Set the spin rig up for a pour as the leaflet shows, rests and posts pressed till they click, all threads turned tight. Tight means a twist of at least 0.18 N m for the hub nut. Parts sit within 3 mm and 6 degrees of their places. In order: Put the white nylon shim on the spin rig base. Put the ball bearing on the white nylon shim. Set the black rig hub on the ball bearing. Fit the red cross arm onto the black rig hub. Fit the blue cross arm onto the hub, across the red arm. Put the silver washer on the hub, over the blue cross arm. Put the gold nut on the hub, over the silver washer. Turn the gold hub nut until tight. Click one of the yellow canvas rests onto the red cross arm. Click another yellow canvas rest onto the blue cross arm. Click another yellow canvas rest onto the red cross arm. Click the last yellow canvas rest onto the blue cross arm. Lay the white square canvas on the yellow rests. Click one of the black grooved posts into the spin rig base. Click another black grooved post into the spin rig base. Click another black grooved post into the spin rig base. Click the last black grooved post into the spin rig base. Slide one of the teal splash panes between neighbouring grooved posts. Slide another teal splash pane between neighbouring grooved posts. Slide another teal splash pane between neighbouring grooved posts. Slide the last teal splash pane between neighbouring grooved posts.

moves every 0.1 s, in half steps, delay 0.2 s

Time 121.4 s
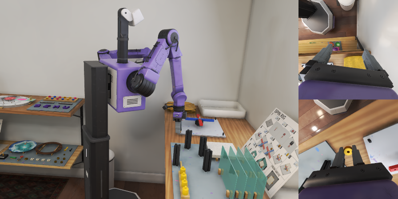C516 R552650606507600498531500595026e528514601 L500607738500600500531500595094e417561746

hold
hold
hold
R500484502500498500500 L514500493500500496460
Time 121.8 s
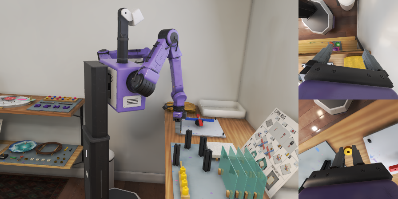C516 R552650606507600498531500595026e528514601 L500607738500600500531500595094e417561746

R504466504500492500500 L533500484497498490460e516482501
R509448510500480500500 L568500468495496482460e532468504
R515440515500466500500 L596498451491492472476e548466505
R519444523500456500500 L619498434488492467500e560460507
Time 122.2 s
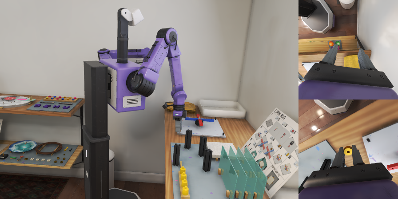C516 R553646606507600498528500596026e524512600 L504607737503600499530500595054e419558746

R523454527500450500500 L630498419488490461500e564460505
R526464529500448500500 L633498409488492459500
R526472529500446500500 L629496399488490457500
R526476529500446500500 L622496391490492456500
